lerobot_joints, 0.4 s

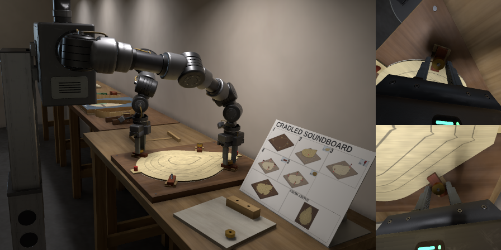R joints 84 2 -136 40 -52 30 -146, 665 -195 60, -1 0 -100, 96 28 -1, 38. L joints 80 4 -114 113 -71 -19 153, 357 58 60, 0 0 -100, 70 72 1, 38. Torso joints 919. Base. Camera -91 -1453 593, 39 88 -26, 92 -40 4
{"right_j1.pos": 84.4, "right_j2.pos": 1.7, "right_j3.pos": -136.4, "right_j4.pos": 39.8, "right_j5.pos": -52.2, "right_j6.pos": 29.7, "right_j7.pos": -145.8, "right_grip.pos": 34, "left_j1.pos": 79.9, "left_j2.pos": 4.1, "left_j3.pos": -114.2, "left_j4.pos": 112.7, "left_j5.pos": -70.9, "left_j6.pos": -18.9, "left_j7.pos": 153.5, "left_grip.pos": 34, "t1.pos": 919.1, "forward.pos": 0.0, "left.pos": 0.0, "turn_left.pos": 0.0}

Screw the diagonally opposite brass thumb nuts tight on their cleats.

{"right_j1.pos": 84.4, "right_j2.pos": 1.7, "right_j3.pos": -136.5, "right_j4.pos": 39.5, "right_j5.pos": -52.2, "right_j6.pos": 29.9, "right_j7.pos": -145.8, "right_grip.pos": 0, "left_j1.pos": 79.9, "left_j2.pos": 4.1, "left_j3.pos": -114.2, "left_j4.pos": 112.7, "left_j5.pos": -70.9, "left_j6.pos": -18.9, "left_j7.pos": 153.3, "left_grip.pos": 0, "t1.pos": 919.1, "forward.pos": -0.1, "left.pos": 0.0, "turn_left.pos": 0.0}
